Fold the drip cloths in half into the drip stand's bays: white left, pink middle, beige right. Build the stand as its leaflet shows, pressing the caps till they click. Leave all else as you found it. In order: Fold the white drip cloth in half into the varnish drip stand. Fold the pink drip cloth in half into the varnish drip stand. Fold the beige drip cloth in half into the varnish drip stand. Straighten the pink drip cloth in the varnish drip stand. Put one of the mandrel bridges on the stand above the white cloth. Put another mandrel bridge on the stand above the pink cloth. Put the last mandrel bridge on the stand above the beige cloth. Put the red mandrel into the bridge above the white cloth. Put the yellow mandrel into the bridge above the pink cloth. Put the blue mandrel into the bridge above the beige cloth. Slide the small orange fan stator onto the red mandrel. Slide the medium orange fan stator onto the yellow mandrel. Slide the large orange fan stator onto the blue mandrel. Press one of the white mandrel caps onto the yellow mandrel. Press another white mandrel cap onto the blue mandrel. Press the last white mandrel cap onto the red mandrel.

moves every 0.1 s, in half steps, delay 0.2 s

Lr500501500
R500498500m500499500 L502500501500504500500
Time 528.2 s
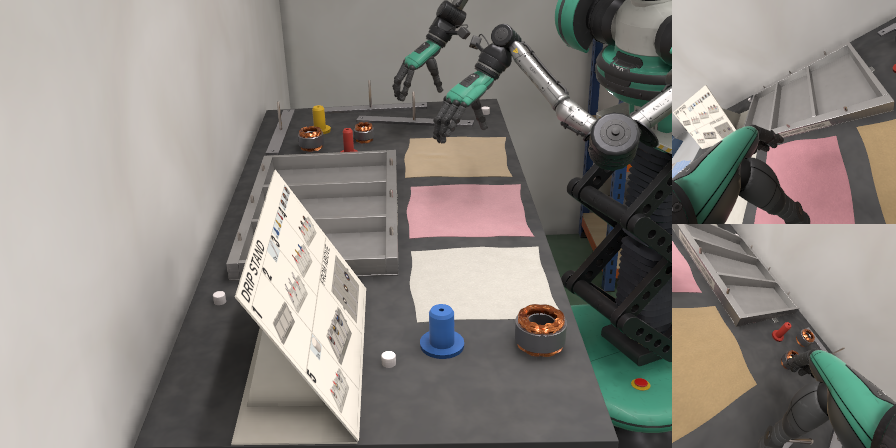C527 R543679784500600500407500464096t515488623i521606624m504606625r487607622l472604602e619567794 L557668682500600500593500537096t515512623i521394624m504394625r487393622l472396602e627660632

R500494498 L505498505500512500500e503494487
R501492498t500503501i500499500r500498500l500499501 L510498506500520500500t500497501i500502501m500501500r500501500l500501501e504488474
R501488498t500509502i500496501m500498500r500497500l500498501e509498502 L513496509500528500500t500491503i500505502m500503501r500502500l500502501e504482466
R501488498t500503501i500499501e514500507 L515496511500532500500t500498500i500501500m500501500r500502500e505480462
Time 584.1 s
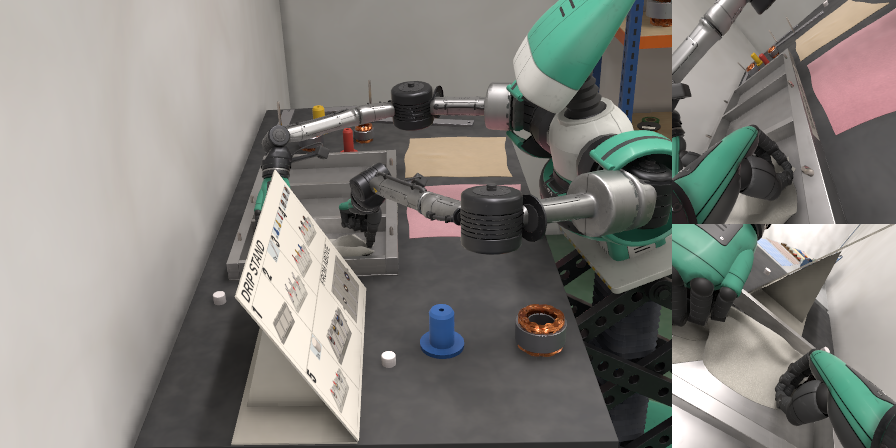C527 R456705630500600495496495400000t516545620i521554624m504556624r488555622l472557610e530654690 L501705626499600504520505402000t515459623i517448624m507457569r490460561l479460555e548645530

R498500500t500490504i501502501m500502502r500502500l500502500 L498500500t501492497i501508497m500500497l500499498
Rt501498502i501498500m500501502r500498500l500498500
Rt502510496i500492497m500498500 Lt502491497i502509496m500499498r499499499l500499499
Rt504523489i499487494m501494497r500496500l500496500 Ll500499499
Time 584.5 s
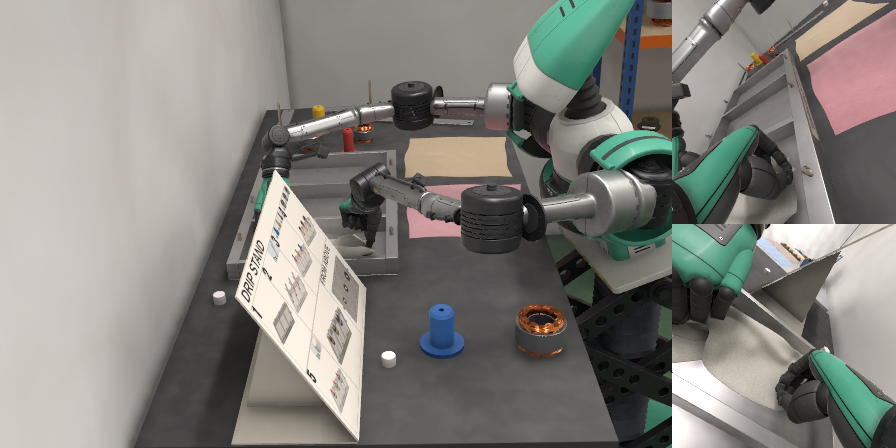C527 R456705630500600495496495400000t515543622i521555624m504555624r488555622l472557610e530654690 L501705626499600504520504402000t515458622i517449624m507457565r490459557l478459552e548645530

R502502500i499487494 Lr500499499
Rt500489504i500503501m500504502r500501500l500500499 Lt501492497i501508497m500499499r500499499
R500496500t500487504i500505501m499505502r500508500l501506500 Lt501494498i500506498
R500488498502500500500t500490503i499504501m499503501r500506500l500506500 Lt501496498i500505498r500499499
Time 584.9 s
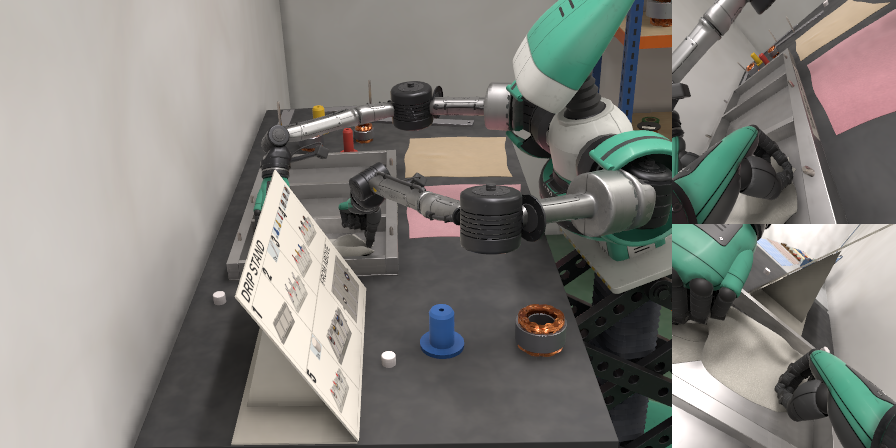C527 R456705630500600495496495400000t515548621i521554624m505553624r488551622l472553610e530654690 L501705626499600504520504402000t515458623i518449624m507455564r490458557l478458551e548645530

R497478495505500503500t501489501i500507500m500507500r500509500l500508500 Lt501497499i500504498
R496470493508500508500i500506500m500506500r500506500 Lt501498499i500503499r500499500
R498466490508500515500t500494500i500504500r500505500l500506500 Lt501498500m500501501r500500501
R498468492504500524500t500496500i500504500m500504500r500504500l500506500 Lt501496499i501505499
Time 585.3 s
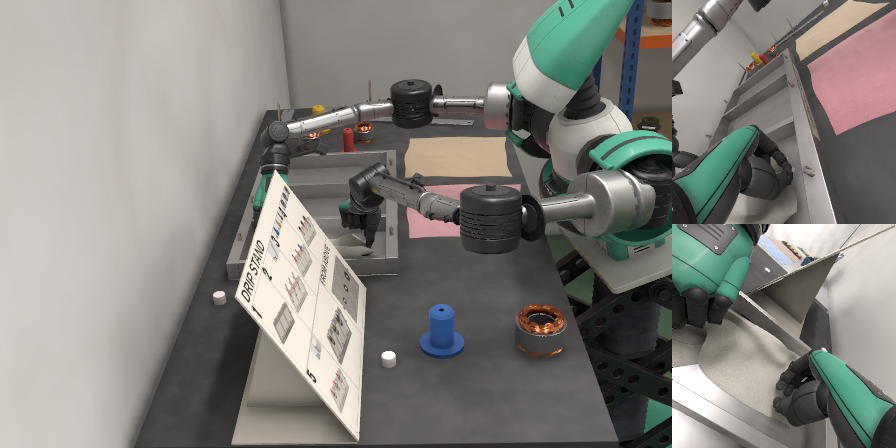C527 R455701629498600499496499400014t515533624i521562625m504561625r488562622l472562609e529651690 L501705626499600504520504402000t515458623i517449624m507455563r490457556l478458551e548645530

R499474494501500529500t500495500i500504500m500505500r500505500l500507500
R499476494502500531500t500494500i500506500m500507500r500506500l500506500 Lt501496499i501504499
R496480493502500531500t500495500m500505500r500505500l500505500e517484535 Lt501498500i500502499l501501501
R494482493499500529500t500495500i500504500m500504500r500505500l500504500e516486531 Lt501499500i500501500m500500502r500501501l501501502
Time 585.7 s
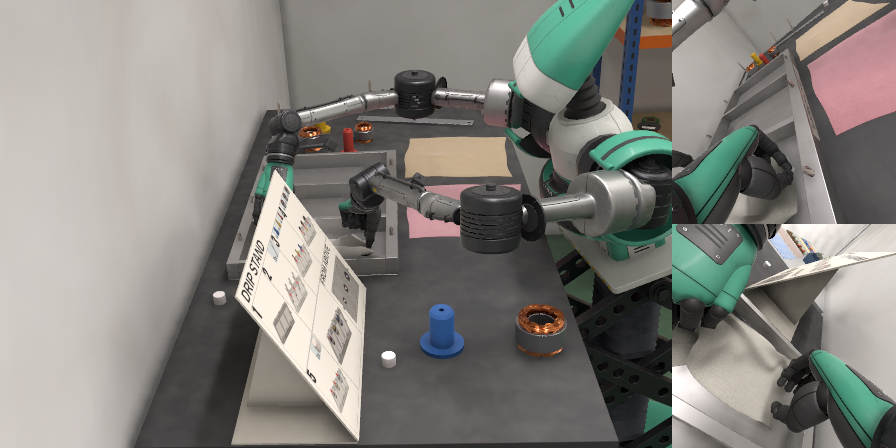C527 R454696628481598501496500400023t515528624i521566625m504566625r488567622l472569609e532649695 L501705626499600504520504402000t515459623i517448625m507456564r490457557l478458551e548645530

R495488495500500525500t500495500i500504500m500504500r500505500l500505500 Lt501500500i499500500m500500503r500501503l501501502
R497492495501500520500t500491500i500509500m500509500r500509500l500509500 Lm500500504r500501503l500501503
R497498497501500512500t500492500 Lm500501504r500501503l500501503
Rl500505500 Lt501500500i500499500r500501503
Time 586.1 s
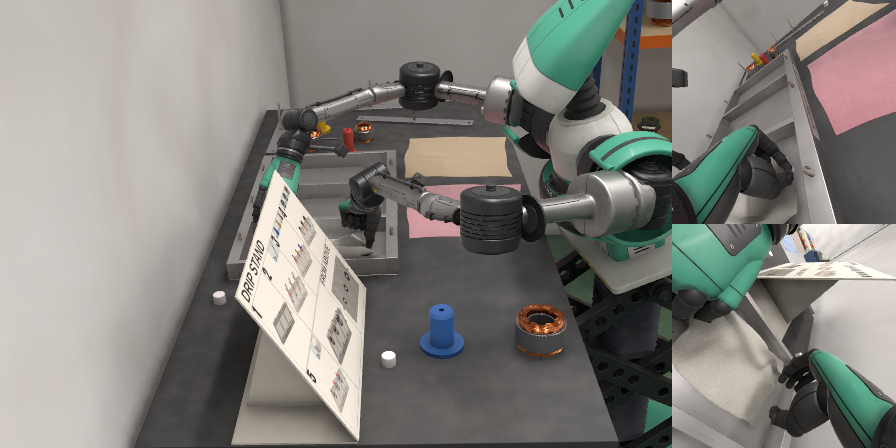C527 R452692627460592502496500400039t515520624i521574625m504574625r487575622l472577609e535646702 L501705626499600504520504402000t515460623i517448625m507456567r490458559l479460554e547645530

R500500500 Lm500500503l500500502
Lt501501500r500500502
Ll501500502
Rt500499501i500502501m500499500 Lm499500501r500500501
Rt500493501i499509501m500488495r500494498l501498500 Lt500501501r500500501
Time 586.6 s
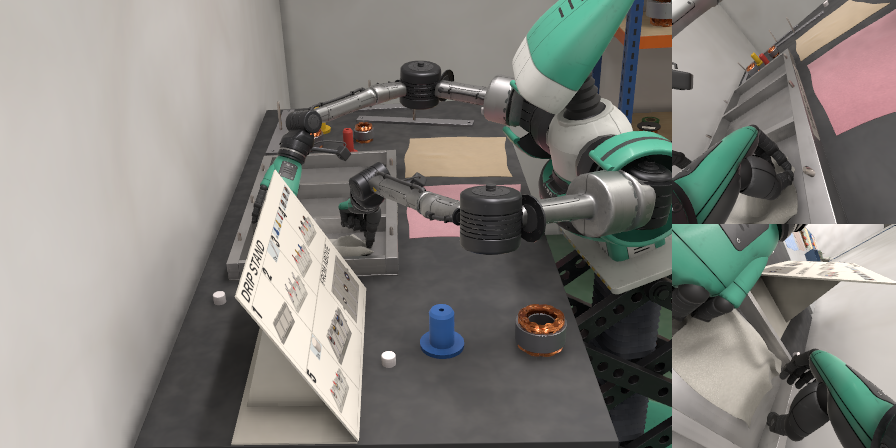C527 R452692627458591502496500400049t515515624i521579625m504579625r487579622l472582609e535646702 L501705626499600504520504402000t515460623i517447625m507456571r490459563l478460557e547645530

Rt500484501i496518501m501471477r501473485l503481497 Lm500500501
Rt500478499i495521498m502468459r502463465l506461480
Rt500481498i496516497m502482461r502471453l506461459
Rm501494475r501488465l501479460
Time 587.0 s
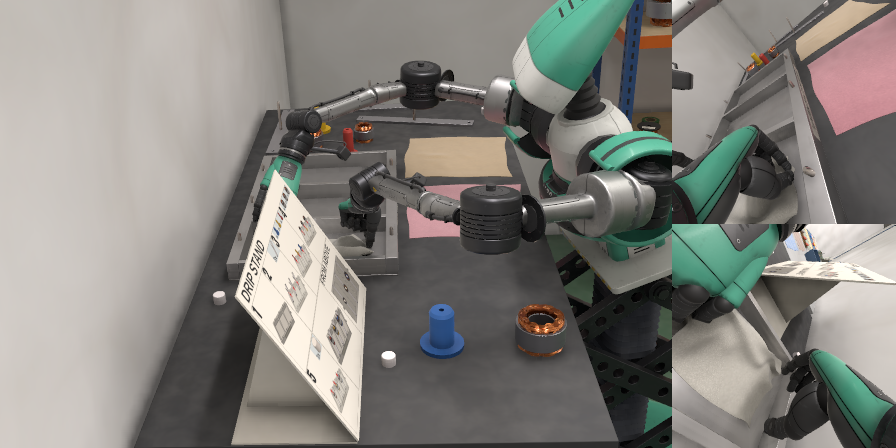C527 R452692627458591502496500400061t515498625i517599626m505550600r488551604l477559604e535646702 L501705626499600504520504402000t515460624i517447625m506456572r490459564l479460558e547645530

Rr501498484l502498473
Rm500499496l501501491
Rr500500498
Rr500501496l500500498
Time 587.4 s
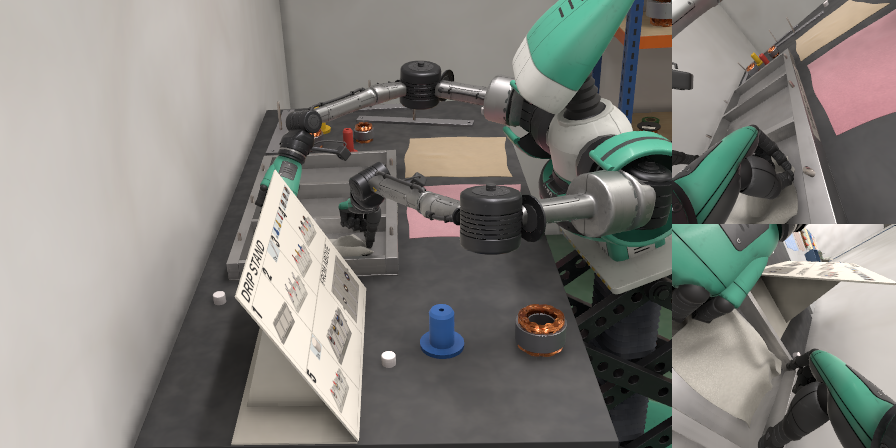C527 R452692627458591502496500400071t515488623i516604624m506544575r490539570l479538562e535646702 L501705626499600504520504402000t515460624i517447625m507456572r490459564l479460558e547645530

Rl501500498
Rl501501499
Rl500501499
hold
Lm500500501r500501501
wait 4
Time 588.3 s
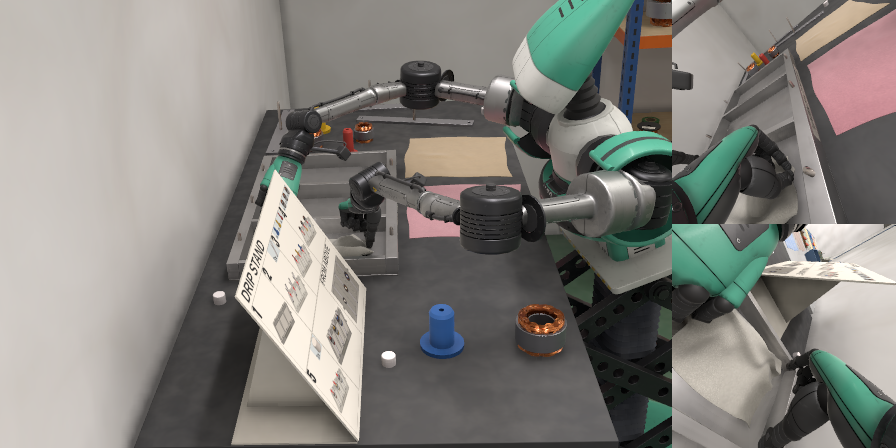C527 R452692627458591502496500400071t515488623i516604624m506544575r490540566l479539559e535646702 L501705626499600504520504402000t515460624i517447625m507456573r490460565l479460558e547645530

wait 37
R499500502499500502500t500507501i499497501
R498502507t500513501i499492501
R497508511498502500500t500515501i500488501
R497512511496502501500t500513500i500488500
R498514509t500513500i500489500
R500516506t500514500i500489500
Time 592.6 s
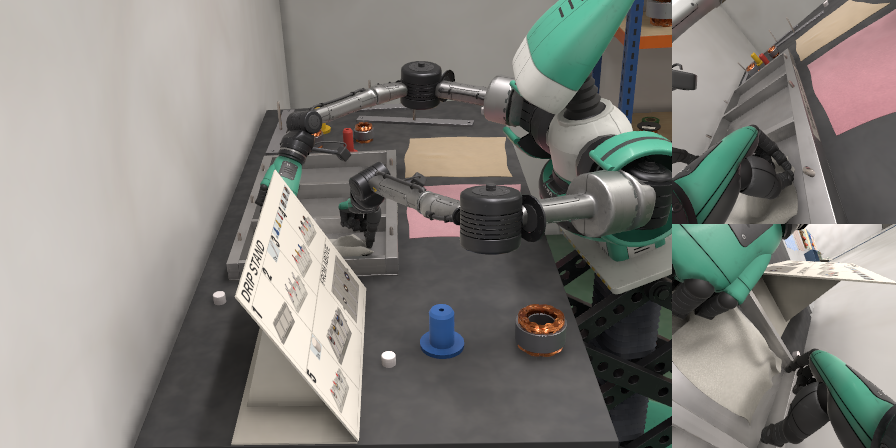C527 R451693628458591501495499400051t515502624i515593626m506544575r490540566l479539559e536647704 L501705626499600504520504402000t515460624i517447625m507456573r490460565l479460558e547645530

R499516502t500513500i500489500
R499518502i500489500
R499518502t500502500i500495500
R499518502t500501500i500495500
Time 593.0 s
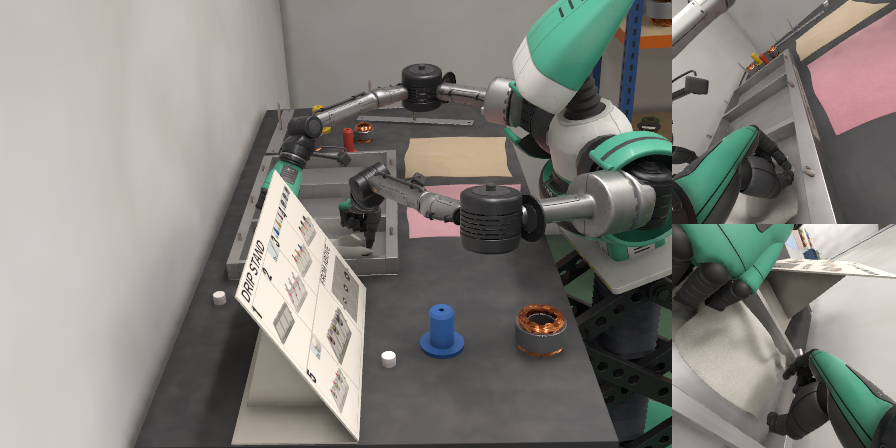C527 R451696629457590500495498400030t515517624i515581626m506544575r490540566l479539559e536649705 L501705626499600504520504402000t515460624i517447625m507456573r490460565l479460558e547645530

R500516500i500495499
R500516500t501512498i501485497m500500497r500500498l500500499
R500514500t500502500i500497500m500500499r500500499l501500500
R500510500t500499500i500504501m500500501r500500501
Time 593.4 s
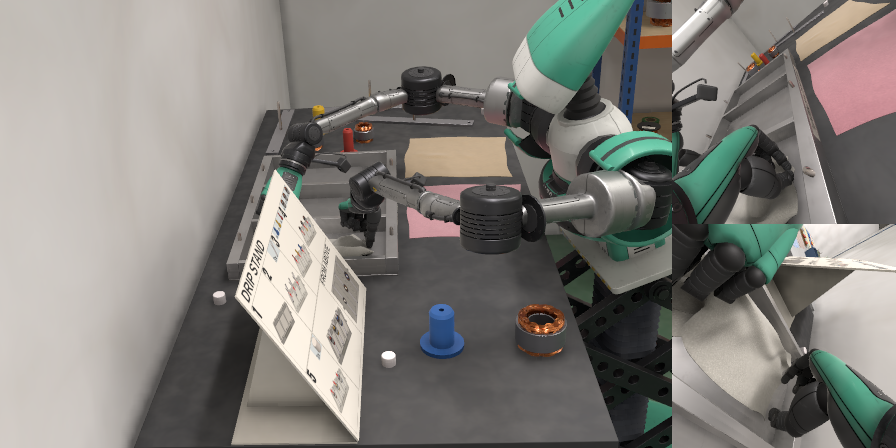C527 R451700629457590500495498400023t515520624i515573625m506544575r490540566l479539559e536650705 L501705626499600504520504402000t515460624i517447625m507456573r490460565l479460558e547645530

R500504500i499507501r500500501l500500501
Rm500500501
R500500500t500499500
hold
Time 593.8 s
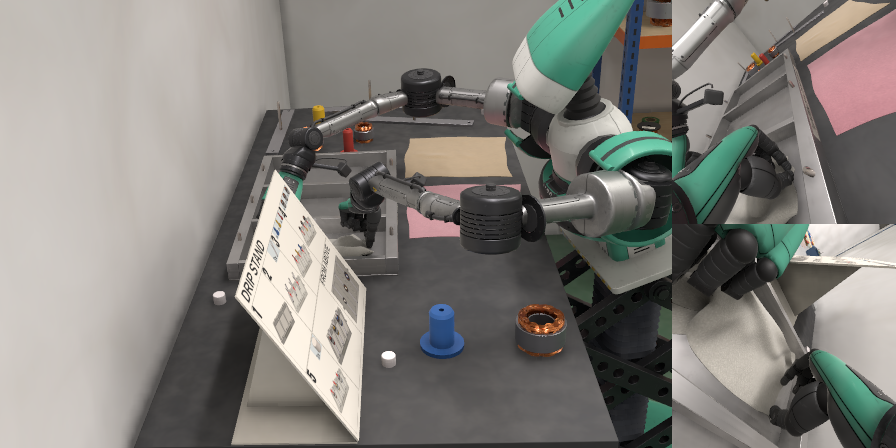C527 R451702629457590500495498400021t515522624i515572625m506544574r490540566l478539560e536651705 L501705626499600504520504402000t515460624i517447625m507456573r490460565l479460558e547645530

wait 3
R500500500
R498502500
R498504500
R498504500
hold
R498502500
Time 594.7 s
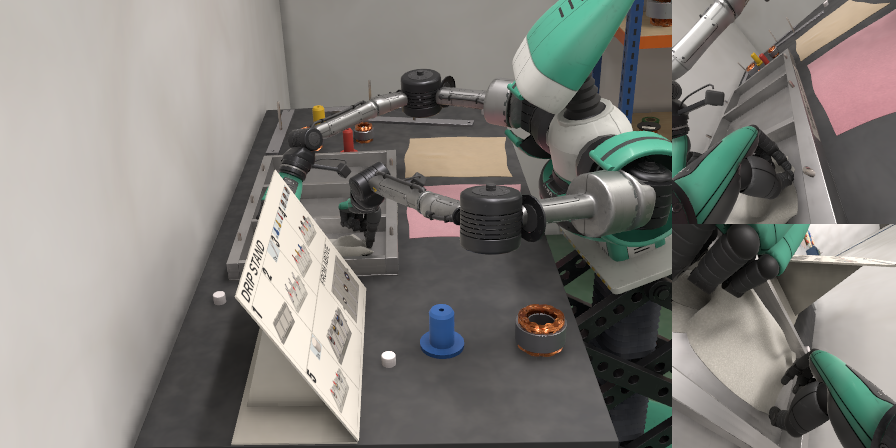C527 R451703630457590500495498400021t515522624i515572625m506544574r490540566l478539560e536652704 L501705626499600504520504402000t515460624i517447625m507456573r490460565l479460558e547645530

R498504499
hold
R500502500
R498502500
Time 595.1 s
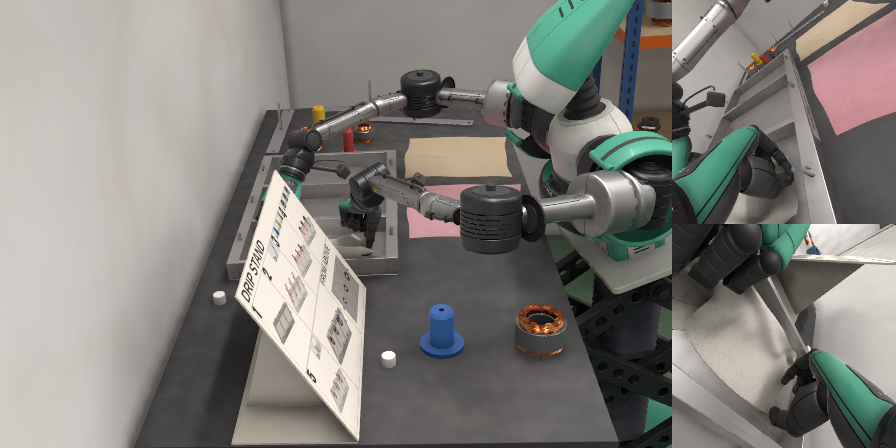C527 R450704629457590500495498400021t515522624i515572625m506544574r490540566l478539560e536652704 L501705626499600504520504402000t515460624i517447625m507456573r490460565l479460558e547645530

R498504500
hold
R500502500
R498502500
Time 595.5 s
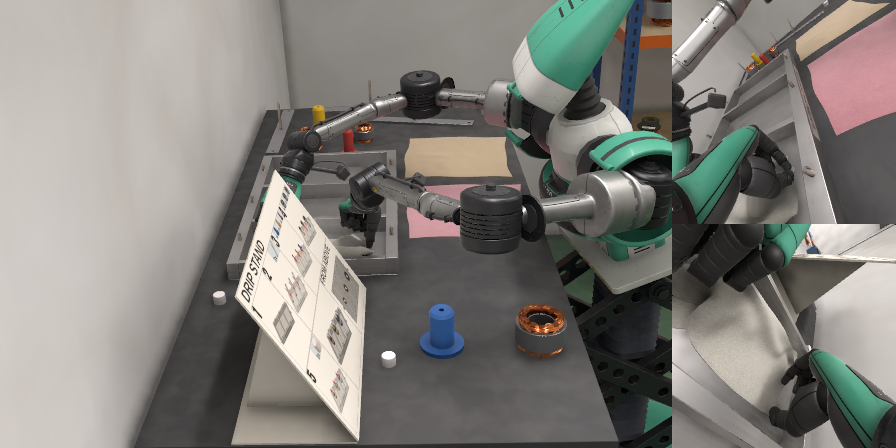C527 R450704630457590500495498400021t515522624i515572625m506544574r490540566l478539560e536652704 L501705626499600504520504402000t515460624i517447625m507456573r490460565l479460558e547645530

R498504500
hold
hold
hold
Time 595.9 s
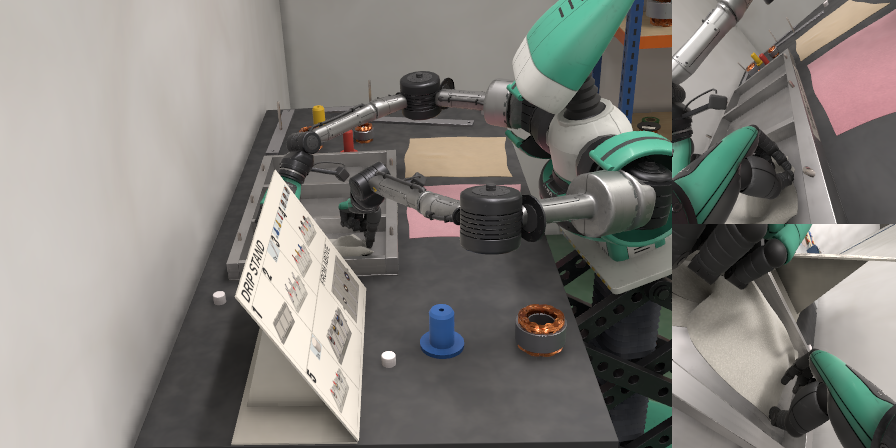C527 R450705630457590500495498400021t515522624i515572625m506544574r490540566l478539560e536653704 L501705626499600504520504402000t515460624i517447625m507456573r490460565l479460558e547645530

R500500500502500500500
R500502498506500499500
R498502499508500500500
R498504500
R498504500
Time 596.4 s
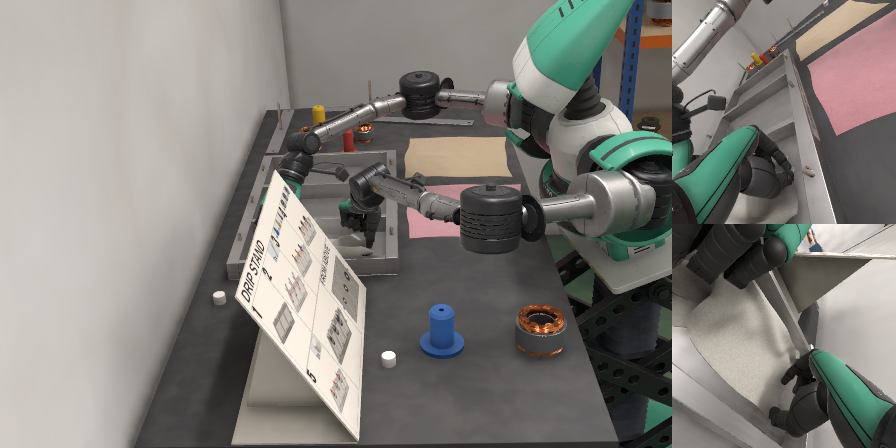C527 R450705629458591503495501400021t515522624i515572625m506544574r490540566l478539560e535652703 L501705626499600504520504402000t515460624i517447625m507456573r490460565l479460558e547645530

R498506500
hold
hold
Ri500500501
R498508500
hold
R499508502
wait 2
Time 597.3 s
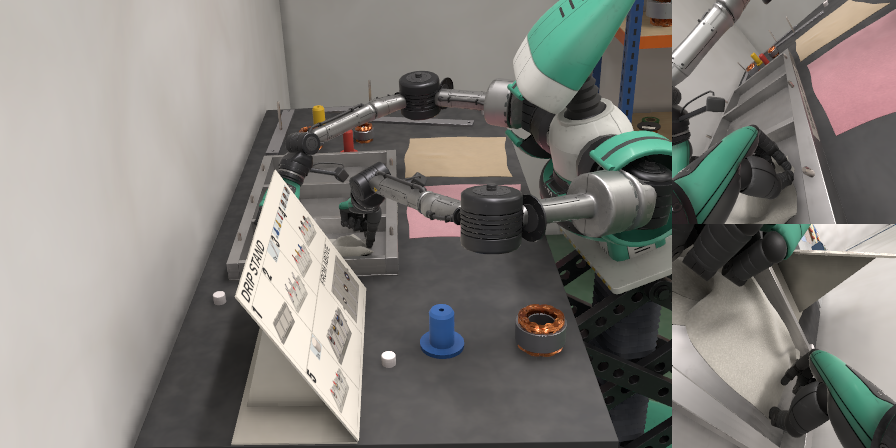C527 R449705629457590503495501400021t515522624i515572626m506543574r490540566l478539560e535652702 L501705626499600504520504402000t514460624i517446625m507456573r490460565l479460558e547645530

Ri501501500
hold
hold
hold
R498510500
hold
Ri500501500
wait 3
R499510502500500498500
hold
hold
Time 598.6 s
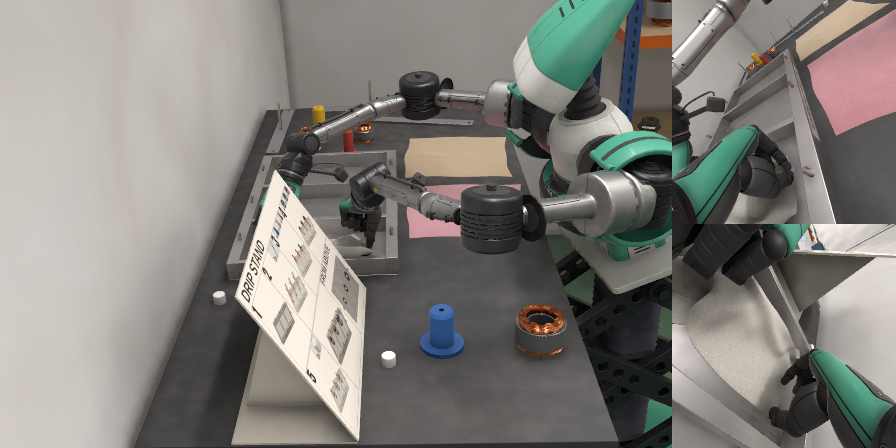C527 R449705629457590503495501400021t515522624i515572625m506543574r490540566l478539560e535653702 L501705626499600504520504402000t514460624i517446625m507456573r490460565l479460558e547645530

hold
hold
R498512500500500500500t501499501
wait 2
R499510502
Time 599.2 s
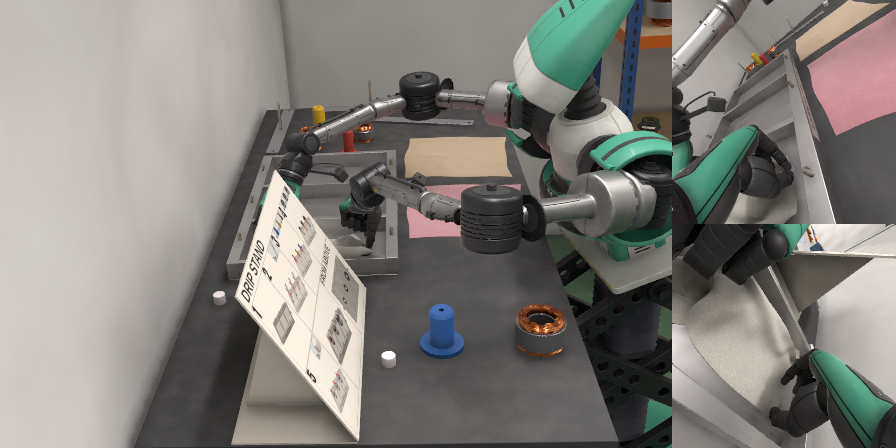C527 R449705629457590502495500400021t514522624i515572625m506543574r490540566l478539560e535653702 L501705626499600504520504402000t514460624i517446625m507456573r490460565l479460558e547645530

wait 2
Rt501501500i499499500
Rt501507499i500495499m500500499r500500499l501500499
Rt502514497i502488498m500500497r500500497l501500497
R498510500t502518495i502484496
R498510500t502517496i502483496m500500497r500500497l501500497
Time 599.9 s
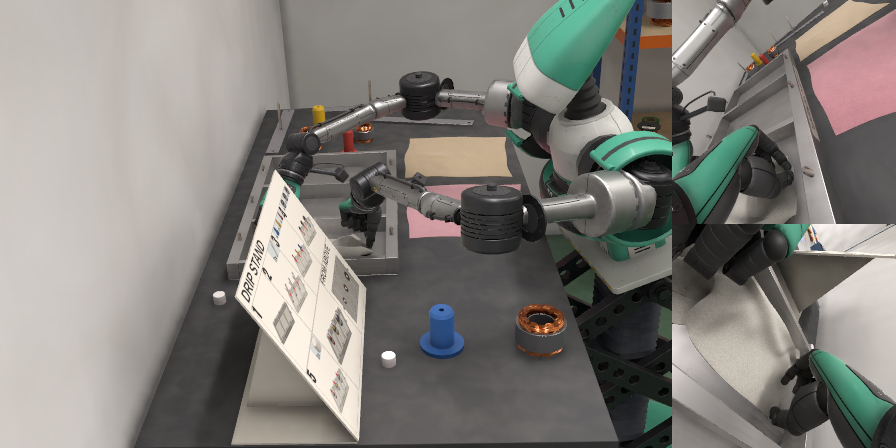C527 R449705630457590503495501400017t514524624i515570625m506543574r490540566l479539559e535653702 L501705626499600504520504402000t514460624i517446625m507456573r490460565l479460558e547645530

R499510502m500500497r500500497
R499508502t501502500i501496500m500500497r500500497l500500498
R499510502t500499501i500500501m500500497r500500497l500500498
Rt500498501i500501501
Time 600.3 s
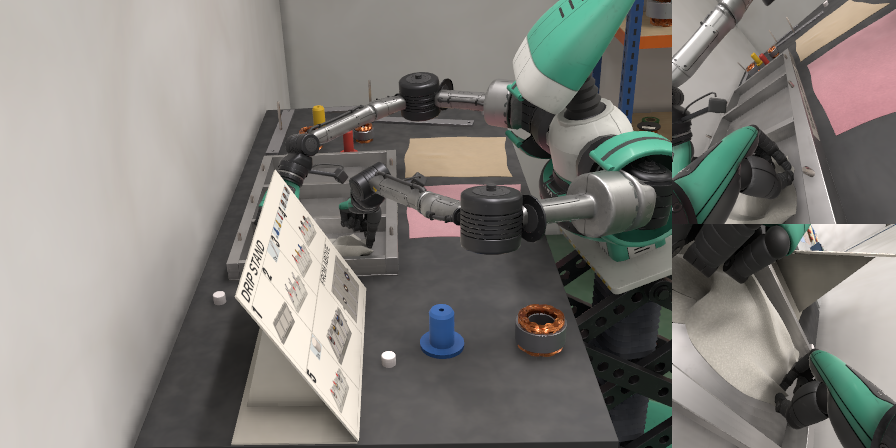C527 R449706629457590502495500400000t516541621i516556622m506543569r490540562l479539556e535653702 L501705626499600504520504402000t515460624i517446625m507456573r490460565l479460558e547645530

Rt499496502i499503502m500500501r500501500l501500500
R497512503t500491502i499507502m500500502r500501504l500500502
Rt500489503i499510503m500500502r500500504l499501504
Rt500489502i498511502m500500502r500499503l500500504
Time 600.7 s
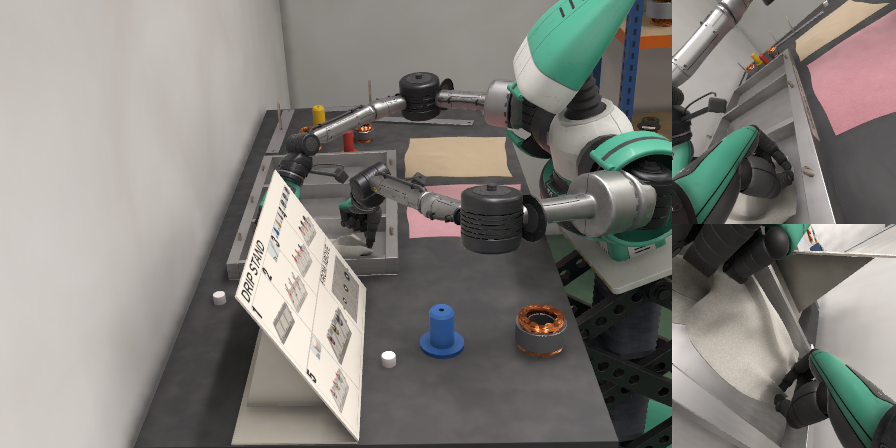C527 R449705629457590502495500400000t515538622i516556623m506543568r491540560l479539554e535653702 L501705626499600504520504402000t514460624i517446625m507456573r490460565l479460558e547645530

R499512502t501490502i499511503m500500502r499500502l500500503
Rt501491502i498511503m500500502r500500502
Ri499510502m500500502r500500502
Rt502500501i500505501m500500503
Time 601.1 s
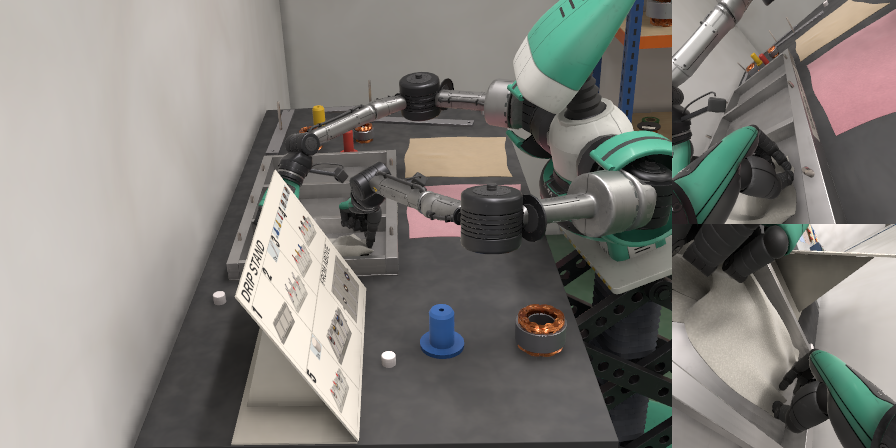C527 R449705630457590502495500400009t514529624i516562624m506543571r490540564l479540559e535653702 L501705626499600504520504402000t514460624i517446625m507456573r490460565l479460558e547645530

R500512500i500503501
Rt502504500i500499501
Rt502509498i501494499
Rt503522494i503483495m500500498r500501498l501500498
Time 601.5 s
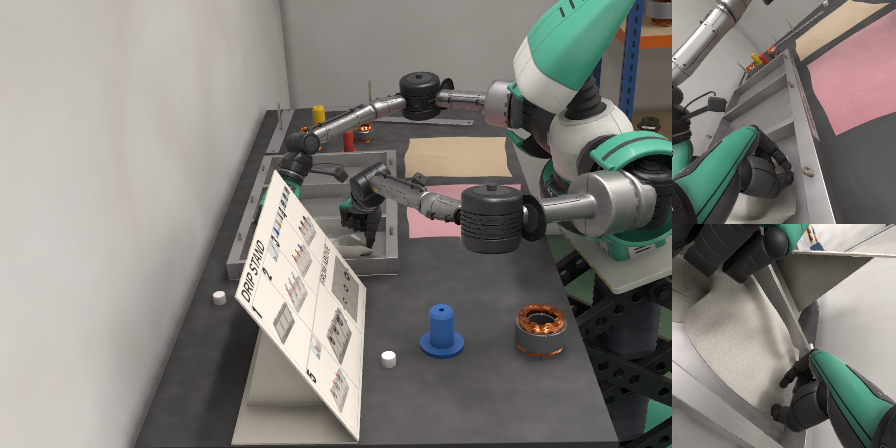C527 R449705630456590502495500400013t513526625i515566626m507543574r490540566l478540559e535653702 L501705626499600504520504402000t514460624i517446625m507456573r490460565l479460558e547645530

Rt504527490i505475490m500500497r500500497
Rt503522491i504477490m500500497r500500497l501500497
Rt502519492i503480491m500500497r500500497
Rt502523489i503476488m500500497r500500497l500500498
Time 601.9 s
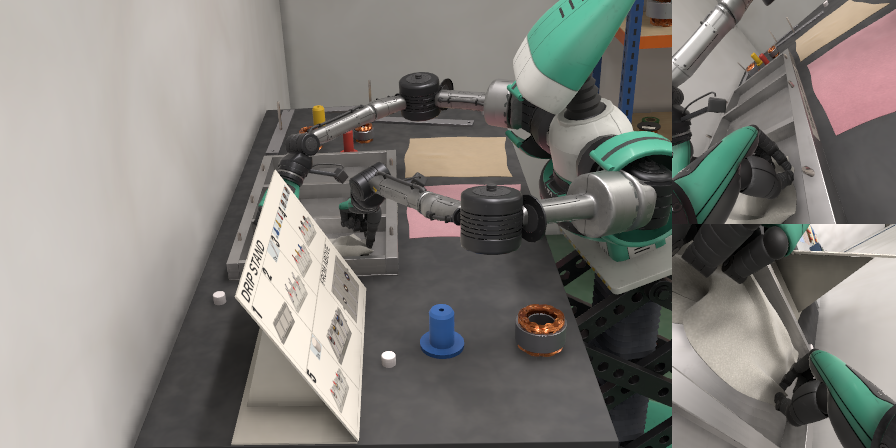C527 R449705629457590502495500400000t517542621i518556623m507543571r490540563l479540557e535653702 L501705626499600504520504402000t515460624i517446625m507456573r490460565l479460558e547645530

Rt504528484i506471483m500500497r500500497l500500498
R497512503t505531482i507468481m500500497r500500497l500500498
Rm500500497r500500497l500501498
Rt505533480i507466479m500500497l500501498
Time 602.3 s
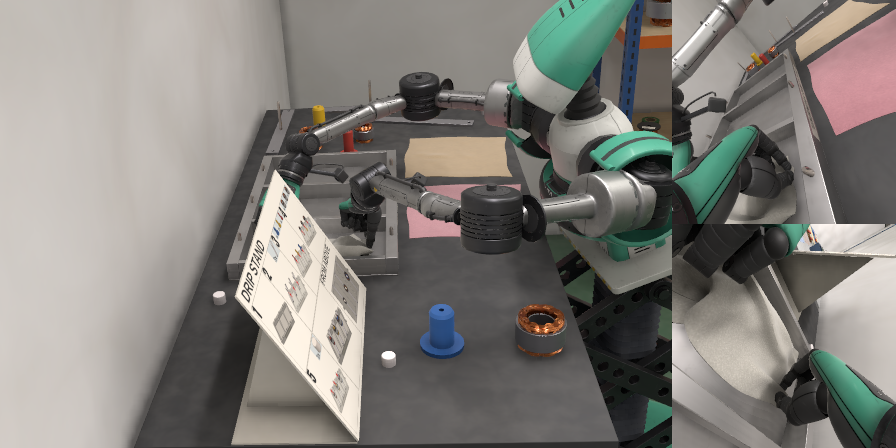C527 R449705629457590502495500400000t516543621i517556623m507543567r491540560l479540554e535653702 L501705626499600504520504402000t514460624i517446625m507456573r490460565l479460558e547645530

Rt505534479i508464477m500500497r499501498l500501498
Rm500501498
R499512502r500501499l500501499
Ri508463476m500501499r500502499
hold
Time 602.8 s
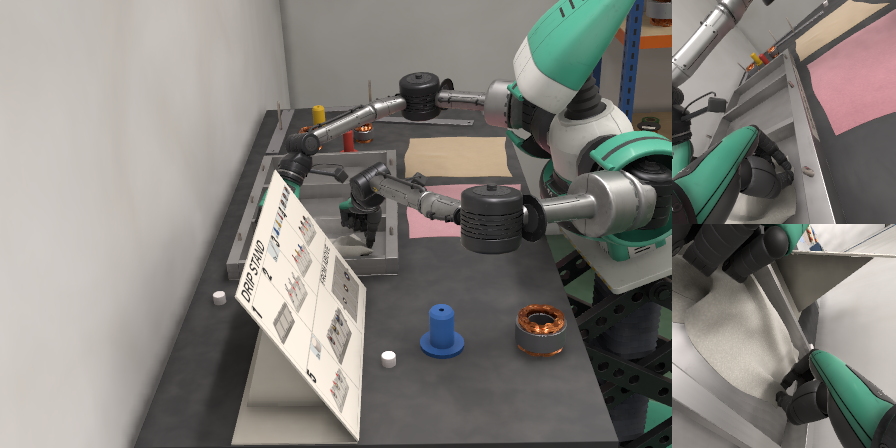C527 R449705629457590502495500400000t515544621i516556623m507545563r490543556l478542551e535653702 L501705626499600504520504402000t514460624i517446625m507456573r490460565l479460558e547645530

hold
Rr500501499
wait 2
R498504500 L500494500t502491497i502510497m500500499r500499499
R496492501 L500484500498502500500t504476489i505524488m500500497r500499498l500500499
R496476499501500498500t506534478 L500470498498504499500t506463478i508535476r500500497l500500498
R497460495t505532481i507465479 L501460498498506499500t507460474i509538472m500500497r499500497l500500498
R498456492t504525487i506471485m500501499r499501499l500501499 L501458498496506499500t508461475i509537473m500500497r499500497l500500498
